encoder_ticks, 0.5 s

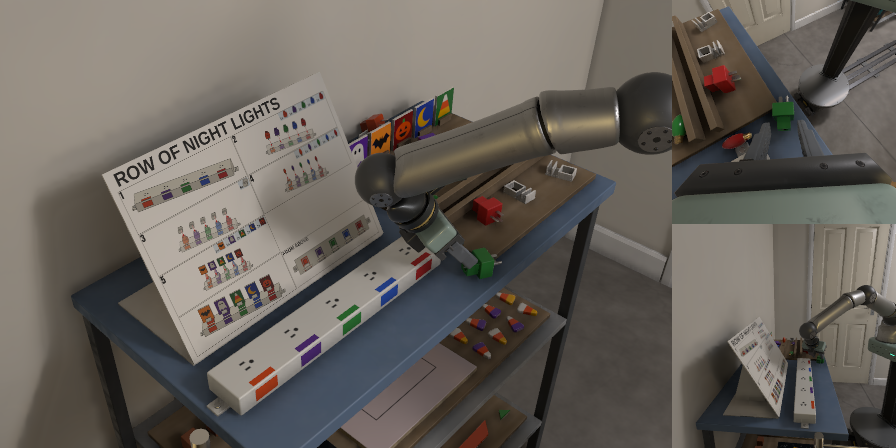R joints -17 63 -14 59 -7 95 151, 596 38 915, -51 -39 -76, -61 79 0, 38. Torso joints 539. Base. Camera 493 1015 1703, 24 -76 -61, -95 -30 0
1852,2760,1886,2714,1972,3129,3763,38,539,0,0,2048

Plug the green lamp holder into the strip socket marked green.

1853,2756,1888,2737,1976,3099,3763,38,539,0,0,2048
